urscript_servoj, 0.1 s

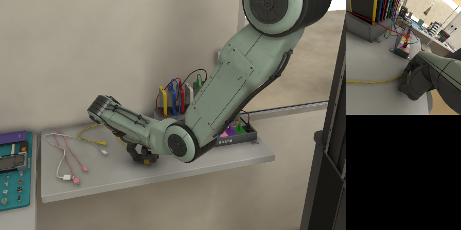R joints 44 24 65 -34 -107 127, 354 -438 849, 1 -12 -99, -99 -12 0, 0, tips 23 48 128, 25 64 130, 8 53 80, -14 49 71. Torso joints 757. Camera 285 672 1612, -2 -88 -47, -100 2 -1
servoj([0.7667, 0.4242, 1.1348, -0.5853, -1.8732, 2.2106])
rq_move(255)
set_thumb([0.023, 0.048, 0.128])
set_index([0.025, 0.064, 0.130])
set_middle([0.008, 0.053, 0.080])
set_ring([-0.014, 0.049, 0.071])
set_torso([0.757])

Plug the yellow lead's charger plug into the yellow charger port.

servoj([0.7667, 0.4235, 1.1423, -0.5868, -1.8790, 2.2066])
rq_move(235)
set_thumb([0.022, 0.035, 0.129])
set_index([0.024, 0.077, 0.131])
set_middle([0.007, 0.052, 0.089])
set_ring([-0.014, 0.049, 0.077])
